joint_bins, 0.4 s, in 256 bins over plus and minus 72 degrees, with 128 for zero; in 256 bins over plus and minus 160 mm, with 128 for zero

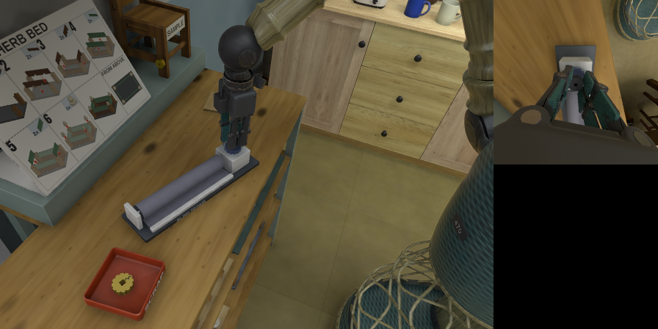R joints 153 12 14 107 158 51 172, 705 -193 97, 0 0 -100, -49 87 0, 20. Torso joints 467. Camera 710 480 686, -4 -70 -71, -100 -1 8

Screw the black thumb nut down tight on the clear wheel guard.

128 128 128 128 128 128 128 83 128
